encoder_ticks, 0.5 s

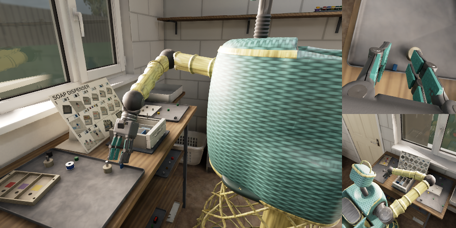R joints 96 12 76 121 -100 -45 18, 459 284 956, -5 53 -85, 99 10 0, 42. Torso joints 671. Base. Camera -56 735 1397, 48 -79 -37, -85 -52 -1
3144,2179,2916,3421,905,1534,2247,42,671,0,0,2048

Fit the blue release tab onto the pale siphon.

3123,2177,2903,3417,873,1539,2257,18,673,0,0,2048
